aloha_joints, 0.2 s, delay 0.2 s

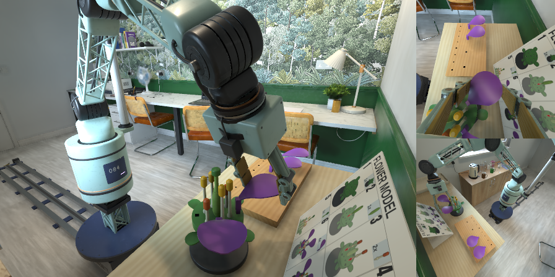R joints 16 51 64 27 70 -106, 995 -122 195, 8 43 -90, 98 -18 0, 91. Torso joints 31. Camera 1133 -546 493, -53 76 -37, 83 56 -4
[0.276, 0.883, 1.122, 0.478, 1.224, -1.847, 0.52, 0.031]

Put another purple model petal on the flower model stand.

[0.277, 0.887, 1.133, 0.481, 1.209, -1.854, 0.47, 0.031]
